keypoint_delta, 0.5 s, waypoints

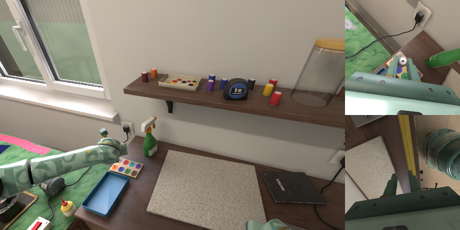R 199 541 136, 6 97 23, -29 24 -92, 29. L -263 552 503, -21 74 64, 95 0 31, 23. Base. Head 18 34. Camera 1476, 0 56 83, 100 0 0

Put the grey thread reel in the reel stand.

R500500500 L500521505490498498502499499 B500500500 E500501
